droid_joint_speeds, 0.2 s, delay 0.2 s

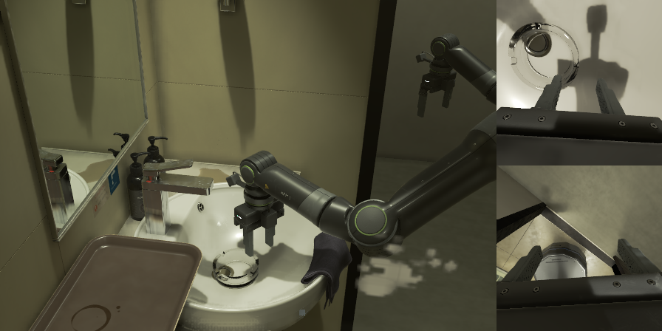R joints 48 11 68 13 -115 8, 641 -234 924, 0 0 -100, 0 -100 0, 110. L joints 16 55 73 53 -96 -7, 459 587 861, -2 0 -100, 6 -100 0, 50. Torso joints 742. Camera -376 1195 1704, 70 -49 -52, -57 -82 0

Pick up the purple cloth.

[0.00, 0.00, 0.00, 0.00, 0.00, 0.00, 0.00, -0.33, 0.46, 0.64, 0.73, -0.21, 1.18, 0.37, 0.000]
